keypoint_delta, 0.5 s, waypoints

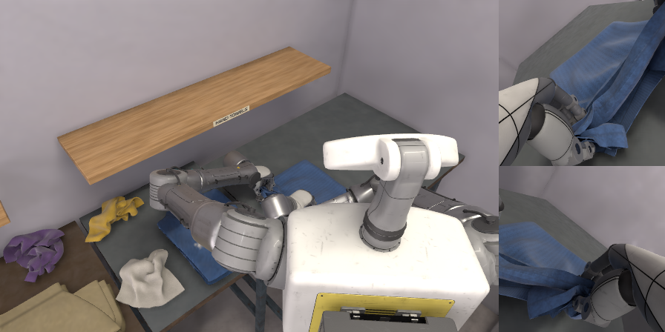R 188 1049 914, 22 95 22, 68 -31 67, 0, tips 18 48 131, 26 65 135, 7 65 136, -11 61 132. L 56 1102 1057, 3 100 2, -80 3 -60, 19, tips 16 -32 134, 25 -68 135, 7 -68 135, -12 -69 131. Base. Camera 1139, 0 67 74, 100 0 0

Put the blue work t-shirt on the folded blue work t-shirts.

R500500499503498504497501498t503525486i496479491m499488495r500498499 L490501491494502496512499510t500505500i500495500m500494500r500494500 B500500500
